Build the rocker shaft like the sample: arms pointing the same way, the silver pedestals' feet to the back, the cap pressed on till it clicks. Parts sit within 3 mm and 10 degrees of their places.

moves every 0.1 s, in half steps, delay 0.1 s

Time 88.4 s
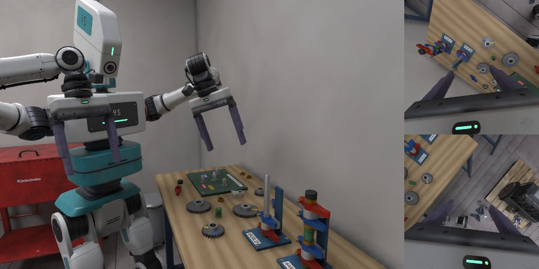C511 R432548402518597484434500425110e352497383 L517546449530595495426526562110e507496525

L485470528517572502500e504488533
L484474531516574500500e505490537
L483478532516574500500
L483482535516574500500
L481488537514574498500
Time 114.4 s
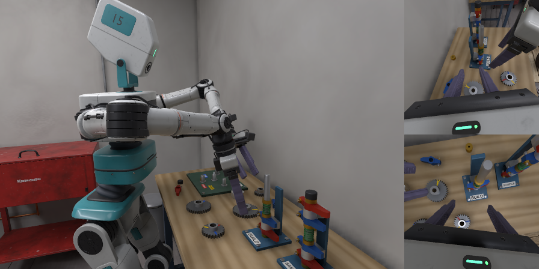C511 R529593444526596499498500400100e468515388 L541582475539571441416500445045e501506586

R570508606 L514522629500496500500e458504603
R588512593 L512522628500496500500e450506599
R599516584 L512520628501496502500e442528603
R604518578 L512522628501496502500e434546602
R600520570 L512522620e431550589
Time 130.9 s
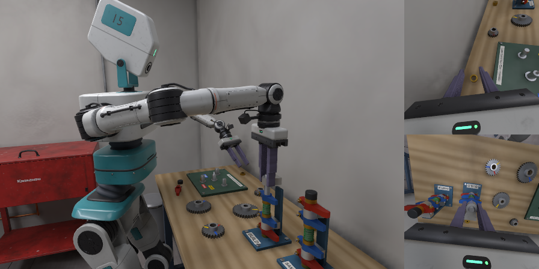C511 R547577434500600500472500596031e480512402 L551607577544571445422500437045e457527636

R500534500
R500522500499500498512
R500510500
hold
hold
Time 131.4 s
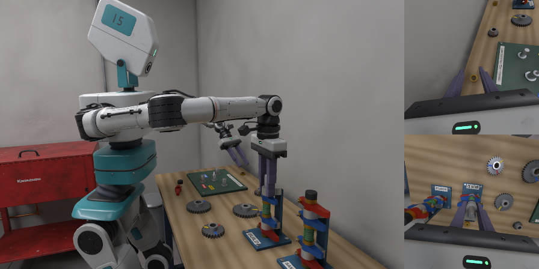C511 R547582434500600499472501596041e480515401 L551607577544571445422500437045e457527636

hold
hold
R500498500
R500484500
R496466498
R476450494
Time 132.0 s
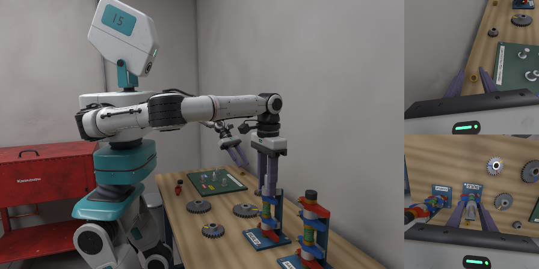C511 R547579434500600499472501596043e479513401 L551607577544571445422500437045e457527636

R451448488
R424460490
R406478503
R402496535501502502500e460490461
R408506568501504502540e479488484
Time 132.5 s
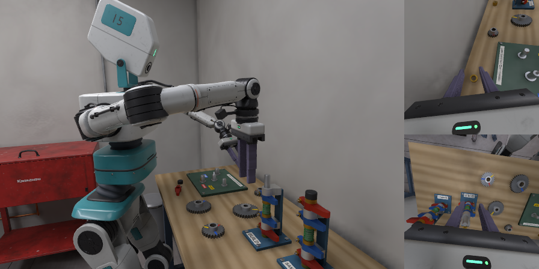C511 R527570435501600500472501596043e468508389 L551607577544571445422500437045e457527636

R416512590500506503540
R425514601500506503540
R432516606501508502540
R433518607503510503540
R433518607503508503500
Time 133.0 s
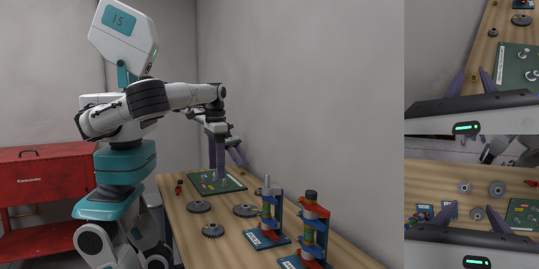C511 R506574462501600499479501598109e473506395 L551607577544571445422500437045e457527636

R436518608501508502500e544484565
R436516608501510502500e544482578
R436516605501510502500e541484583
R436516605501510502500
R436516605503510500500
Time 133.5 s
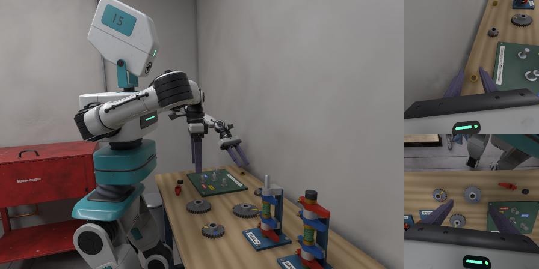C511 R489579491500600499488501599111e485501418 L551607577544571445422500437045e457527636

R435518606503508500500
R436522605500508500500
R439532602500510500500
R443544594503508500500
R455566574503506500500
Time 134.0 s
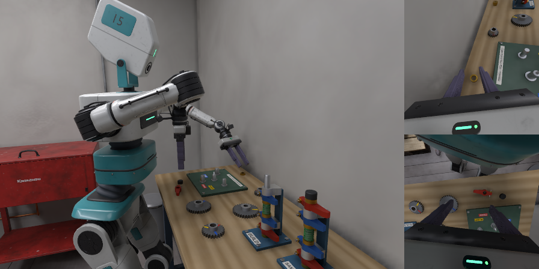C511 R471587519500600499496501600111e489502449 L551607577544571445422500437045e457527636

R470582551503504500500
R485586526
R498580507503502500500
R502558499
R500532500
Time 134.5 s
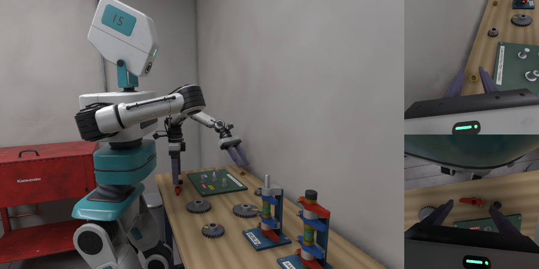C511 R467607526500600500499500600111e490512460 L551607577544571445422500437045e457527636

R500514500
hold
hold
hold
hold
R502510499
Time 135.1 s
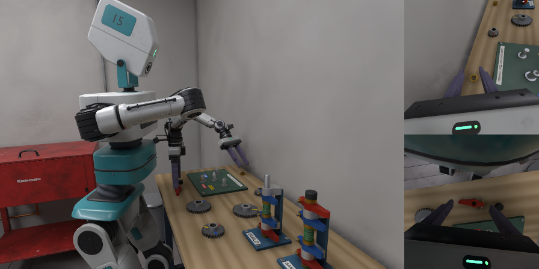C511 R467609526500600500499500600111e490513461 L551607577544571445422500437045e457527636

R502524499
R500540500
R500546500
R500538500
R502524499500500500460e501522502
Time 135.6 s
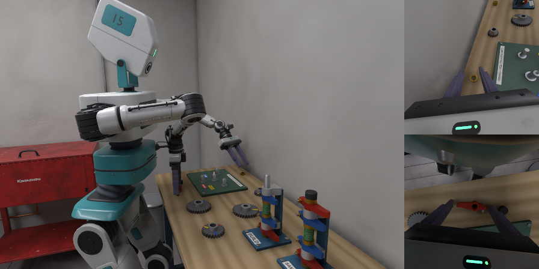C511 R467619526500600500499500600111e491518463 L551607577544571445422500437045e457527636

R502512499500500500460e502518499
R500504500500500500460e502508499
Re500502500
hold
R500498500500500500460
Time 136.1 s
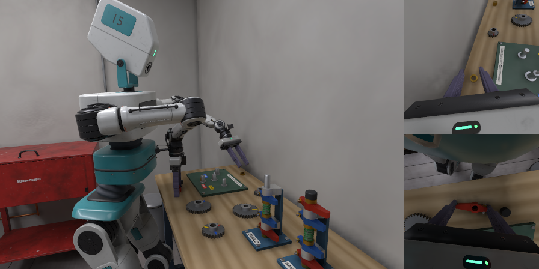C511 R467620526500600500499500600091e491521462 L551607577544571445422500437045e457528636

R500496500500500500490
R500482500500500500490
R505464496500500500490
R519444476500498500500
R537428457
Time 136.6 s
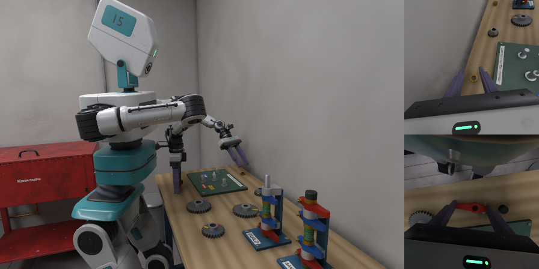C511 R469613524500600500498500600091e491516458 L551607577544571445422500437045e457528636

R553424438500496500500
R561426429498494501500
R565428425498494501500
R567430424497492500500
R565432422499490498500
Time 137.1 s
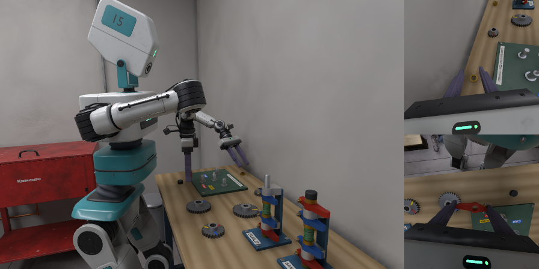C511 R486592505500600500493500600091e490506432 L551607577544571445422500437045e457528636

R565432422499492498500
R565432422498492501500
R567432424498490501500
R568434423499490498500
R570438421499492498500
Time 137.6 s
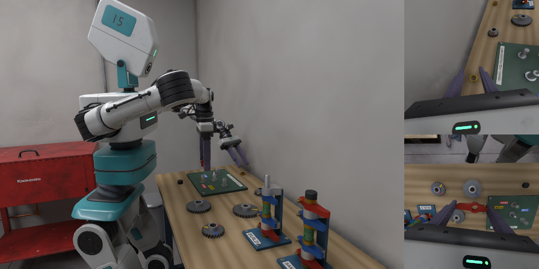C511 R504573484500600500484499599091e482501412 L551607577544571445422500437045e457528636

R572446417499492498500
R573452416500492500500
R576460413500490500500
R576468411499490498500e487496482
R578478409499492498500
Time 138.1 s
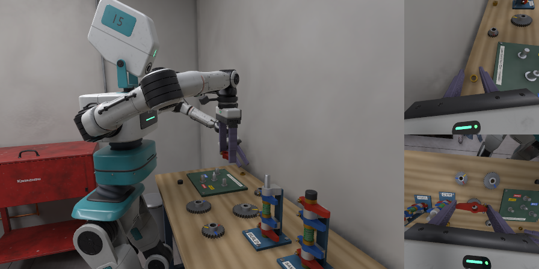C511 R524561460499600501476499597091e476501402 L551607577544571445422500437045e457527636

R580486408499492498500
R580494408497494500500
R579500411497496497500
R567508424497496497500
R551516442
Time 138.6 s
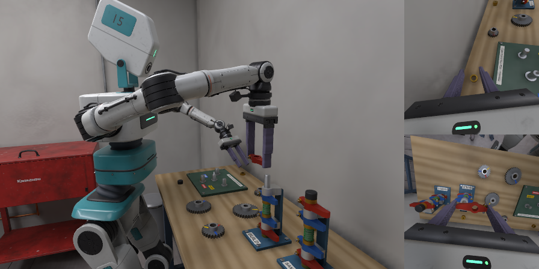C511 R545559435499600501471499596091e478504403 L551607577544571445422500437045e457527636

R530520470
R511522494
R501514502
hold
R500500500
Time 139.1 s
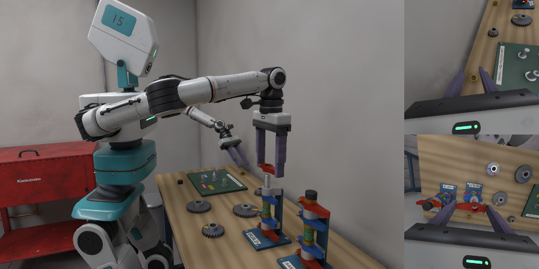C511 R548564432500600500470500595091e479506404 L551607577544571445422500437045e457527636

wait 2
R500510500 L500506500
R500520500501500502500 L499516498
R500526500 L499528498
R500528500 L499538498
R500536500 L499536498
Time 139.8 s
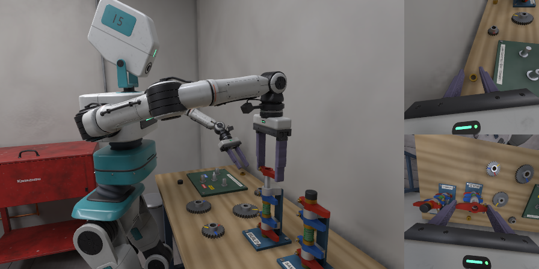C511 R548568432499600501470499595091e479508403 L551612577544571445422500437045e459529635

R500544500 L500530500
R500538500 L500522500
R500524500500500500512 L499516498500500500460
R500512500 L500508500500500500460
L500502500500500500460
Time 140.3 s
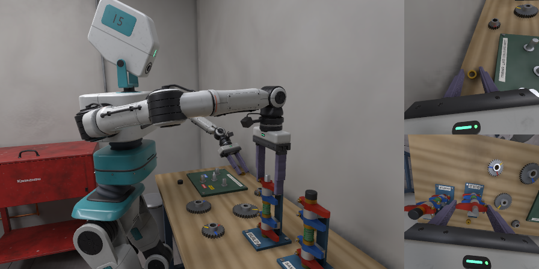C511 R548577432499600500470500595091e480512402 L551619577544571445422500438045e461531634

L500500500500500500465
hold
hold
R500496500
R500480500
R506462501
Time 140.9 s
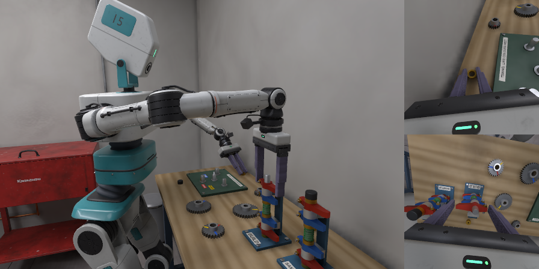C511 R548576432499600500470500596103e480511402 L551618577544571445422500437027e461531634

R529450510
R553448521 L502498499
R562458537 L502486499
R551470552 L500468497
R510474572500496497500 L499446483
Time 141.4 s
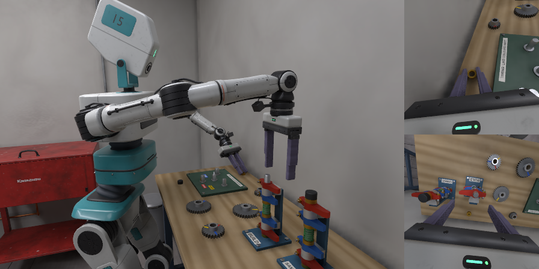C511 R559564437499600501470499596103e488508423 L551616576544571445422500437027e460530635

R470472590501490494460 L499428462
R443472594501480492460 L500416443
R430472597504470492460e475466461 L499412433500502500500e506468495
R421474599508462491500e478472464 L498414426
R417476597509456490464 L499416420498502501500
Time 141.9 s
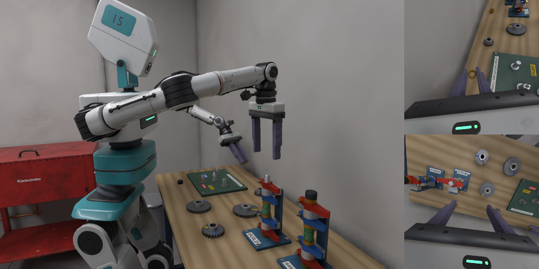C511 R548557462505600502453501588072e484501416 L551595563544571445422500438027e460522635

R417480597509454490500 L499418420498502501500
R417484600511454491500 L499416420500504500500
R415494602512452493500 L498420419
R414506600512452493500 L499424415
R414522600515452493500 L500430409497502500500
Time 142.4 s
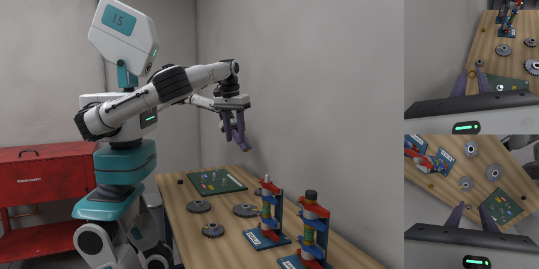C511 R525553489512598515420501560046e482499414 L550573541543571444420500440027e469513629

R416534599516452494500 L498438403497504500500e548452455
R419546596515452496500 L498450398e552446444
R420556592516452497500 L498458395500504500500e553450435
R422562588516452497500 L499470392e554458427
R424566587516452500500 L499478389499502498500e550460419
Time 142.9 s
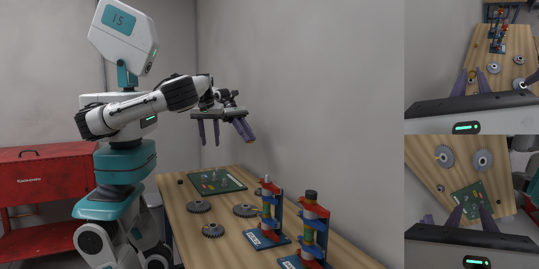C511 R502565516506595532402500519046e488508421 L550559514541571443418500442027e483499612

R423570585516454500500 L499486386499504498500e548464414
R423570582517454502500 L499494386
R423570582515454503500 L499498386499502498500
R426570580513458503500 L498500388499502498500
R427574578513468503500 L498500388
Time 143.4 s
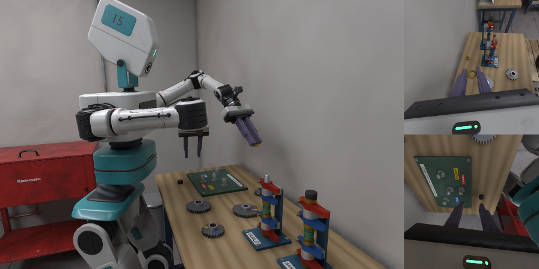C511 R481584539488589543403500475046e493525436 L549556482539571442417500444027e495492586

R431578573510476502500 L498500388499504498500e524496397
R448576556504486502500 L499500386e518502397
R468572537503494500500 L500500388e512510396
R486556517 L500502388e505516397
R495536504 L500504391500502500500e501524398
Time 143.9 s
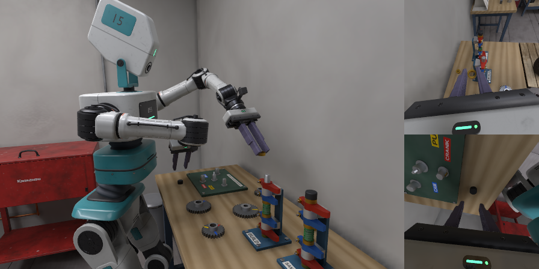C511 R467604554480587545409500459046e492538450 L549557451538571441416500446027e500494557

R500516500 L501510411
L502518436
L502522467
L502520490
hold
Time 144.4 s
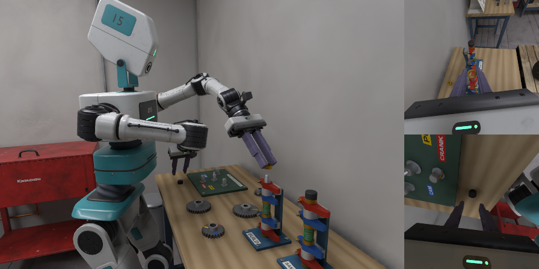C511 R467607554480587546409500460046e492539450 L548561432538571440415500447027e499500542

L501504502
hold
hold
hold
L498510501
L500522503501500502500
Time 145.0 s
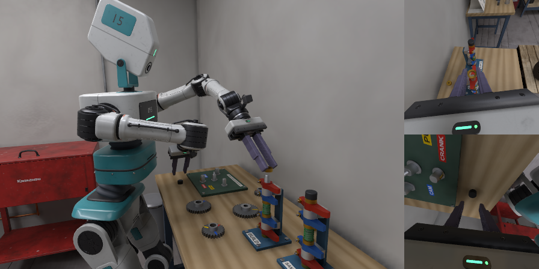C511 R467607554480587546409500460046e492539450 L549563432538571440415500447027e500500542

L500528503
L500526500
L500528500
L500528500500500500512
L500518500
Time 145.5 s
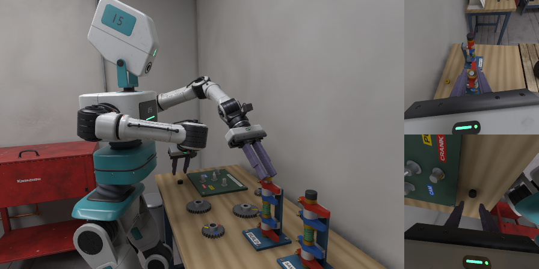C511 R467607554480587546409500460046e492539450 L548570433537572441415500447027e500503542

hold
hold
hold
hold
L500496500
L495484509
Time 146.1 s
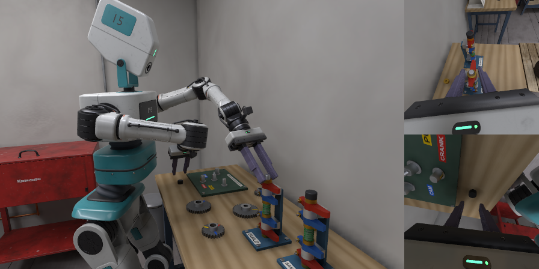C511 R467607554480587546409500460046e492539450 L548571433537571441415500447039e500503542

L486470524
L471460553
L463460580
L485464604e489450600
L516468617e493474610
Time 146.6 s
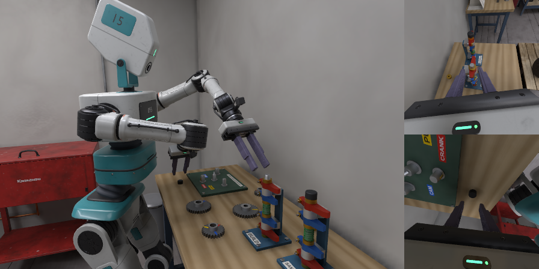C511 R467607554480587546409500460046e492539450 L542562446538571441415500447039e499491559

L544472619
L557476616
L560482606
L551482590
L537488563
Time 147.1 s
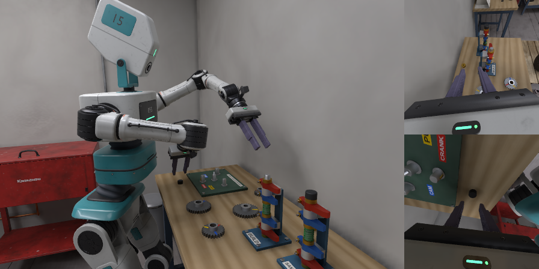C511 R467607554480587546409500460046e492539450 L555555477537571440415500447039e498496586

L523492538
L511498517
hold
hold
hold
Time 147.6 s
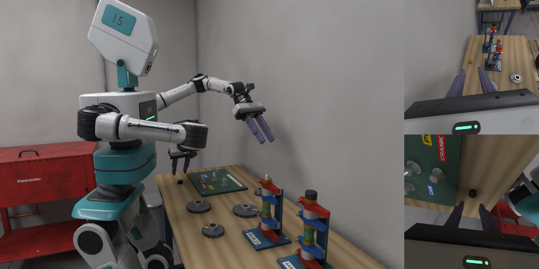C511 R467607554480587546409500460046e492539450 L559554484537571441415500447039e497498589

R502512499
R502526499
R502540499
R502546499
R500538500
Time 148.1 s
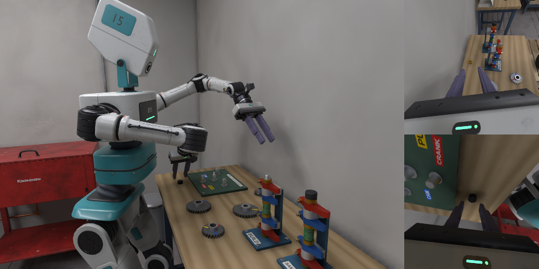C511 R467615554480587546409500460046e491543450 L559554484537571441415500447039e497498589

R500526500500500500460
R500512500500500500460
R502502499500500500460
hold
R500500500500500500473
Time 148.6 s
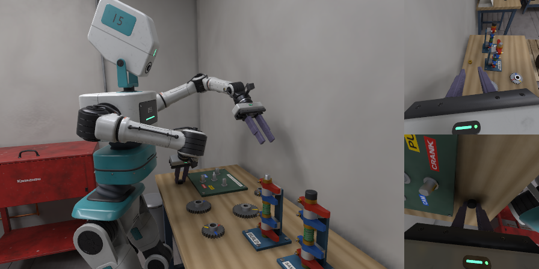C511 R467619554480586546409500460027e491545450 L559554484537571441415500447039e497498589

hold
R500498500
R500482500
R503464495e507470496
R518444472e510462471
R535430448500502500500e510456443
R548428429500504500500e504458421
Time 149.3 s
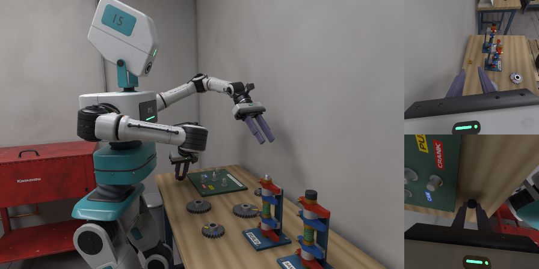C511 R470609550480587546408501460027e493537443 L559553484537571441415500447039e497498589

R554432418498506501500
R561434413498508501500 L500500500
R561436413498508501500
R561438410498510501500
R561438410500510500500
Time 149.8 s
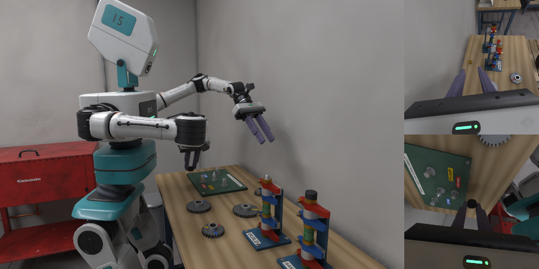C511 R485590527483587547406500467027e489528418 L559553484537571441415500447039e497498589

R561438413500510500500
R561438413498510501500
R562438412498510501500
R564440411500512500500
R562446409500512500500
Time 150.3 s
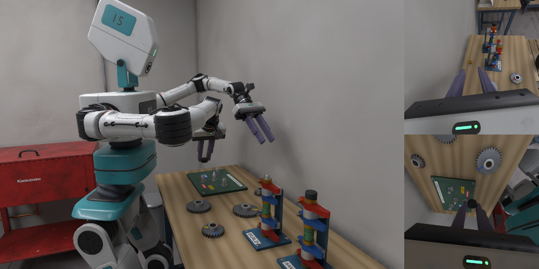C511 R502573503488586549403500476027e479522399 L559553484537571441415500447039e497498589

R563450406498510501500
R566456404497510500500e472478469
R569464404499510498500 Le499494496
R569472401500512500500
R569478398500512500500
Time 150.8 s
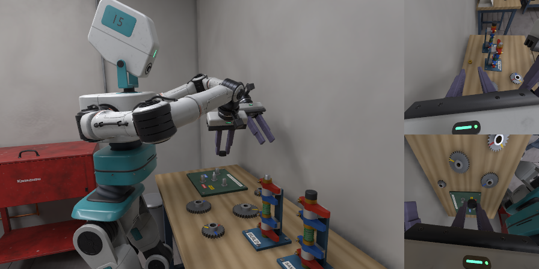C511 R520560476493586550401500486027e472518391 L560553484537571441415500447039e497497589

R571486397497510500500
R572492399497510500500
R572498399499508498500
R569502401499506498500
R559510415
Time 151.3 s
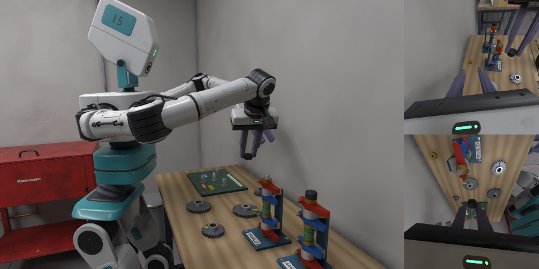C511 R539557448497586551400500495027e473518392 L559553484537571441415500447039e497497589

R546516433
R526522463
R509524490
R503516500
hold
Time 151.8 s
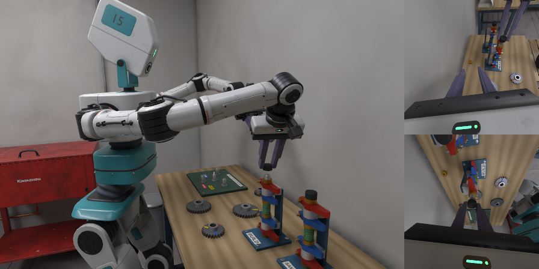C511 R547561436498586550400500496027e476519395 L559553484537571441415500447039e497497589

hold
hold
hold
R498508501
R498516501500502503500
R500522500
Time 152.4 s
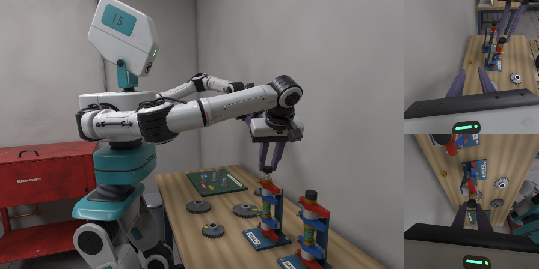C511 R547563436498587550400499497027e475520395 L559553484537571441415500447039e497497589

R503520500500500500500
hold
R500504500
hold
hold
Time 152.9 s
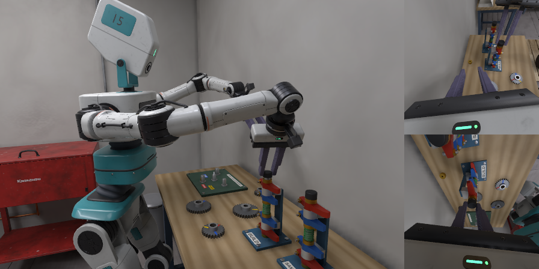C511 R548566436498587550400499497027e475521394 L559553484537571441415500447039e497497589

R500506500
R500512500
R500516500
R500520500
R500522500
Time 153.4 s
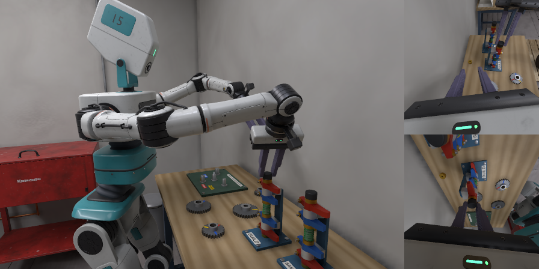C511 R547567436498586550400500497027e475522394 L559553484537571441415500447039e497497589

R500522500
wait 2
R500514500
R500508500
R500502500
R500496500
hold
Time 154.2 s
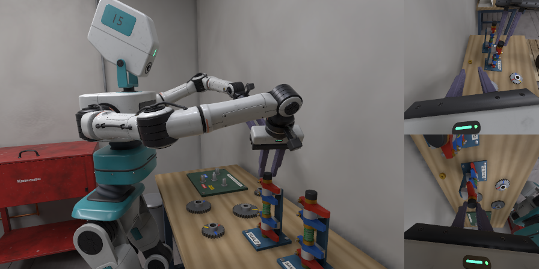C511 R547567436498587550400500497027e475522394 L560554484537571441415500447039e497497589

R500494500
hold
hold
R500494500500500500517
hold
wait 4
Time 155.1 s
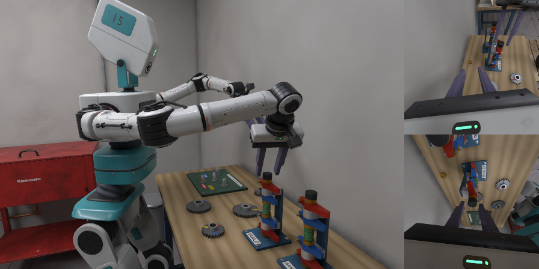C511 R548566436498586550400500497044e475521394 L559553484537571441415500447039e497497589

R500496500
R500478500
R492458496
R478444489
R452444477
